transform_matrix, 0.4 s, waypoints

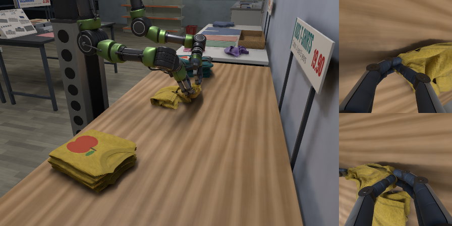R 521 -145 88, 37 33 -87, 17 -94 -28, 0, tips 0 -8 145, 12 3 147, -12 4 146. L 507 102 45, 17 -39 -90, -11 -92 38, 0, tips 0 3 144, 12 5 144, -12 -6 146. Base. Camera 736 -1169 504, -26 85 -45, 96 29 0
right matrix: 0.913 0.169 0.371 0.521 0.042 -0.944 0.326 -0.145 0.406 -0.282 -0.869 0.088; gripper: 0.000; thumb: 0.000 -0.008 0.145; index: 0.012 0.003 0.147; middle: -0.012 0.004 0.146
left matrix: 0.978 -0.115 0.172 0.507 -0.039 -0.920 -0.390 0.102 0.203 0.375 -0.904 0.045; gripper: 0.000; thumb: 0.000 0.003 0.144; index: 0.012 0.005 0.144; middle: -0.012 -0.006 0.146
base: 0.000 0.000 0.000

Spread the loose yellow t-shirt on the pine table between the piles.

right matrix: 0.916 0.156 0.369 0.534 0.030 -0.945 0.324 -0.147 0.400 -0.286 -0.871 0.071; thumb: 0.000 0.025 0.123; index: 0.012 -0.023 0.131; middle: -0.012 -0.021 0.131
left matrix: 0.985 -0.100 0.138 0.520 -0.035 -0.913 -0.407 0.111 0.167 0.396 -0.903 0.021; thumb: 0.000 -0.026 0.123; index: 0.012 0.025 0.131; middle: -0.012 0.019 0.132
